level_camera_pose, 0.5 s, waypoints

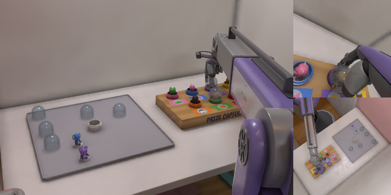R 264 528 1249, 0 100 1, 1 -1 100, 40, tips 15 16 122, 24 69 123, 7 73 123, -8 29 65, -17 31 57. Base. Camera 605, 0 43 90, 100 0 0
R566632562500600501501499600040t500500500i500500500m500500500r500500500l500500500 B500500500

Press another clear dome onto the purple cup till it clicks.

R566636562500600500501500600025t504539485i497479494m499477491r500500498l501500501
